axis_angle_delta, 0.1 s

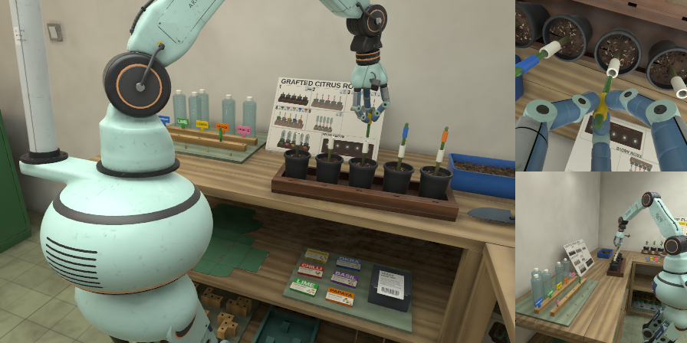R 428 -423 235, 16 -16 -97, 25 96 -12, 8, tips 0 -10 146, 11 7 146, -11 6 146. Base. Camera -594 -481 474, 86 33 -39, 36 -93 2

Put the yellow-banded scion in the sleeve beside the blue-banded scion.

position: 0.0 -0.1 -0.2; rotation: -0.85 -0.36 -0.38 0.4; gripper: 0.0; thumb: 0.0 0.7 -0.4; index: -1.1 -0.6 -0.6; middle: 1.0 -0.5 -0.5
base: 0.0 0.0 0.0
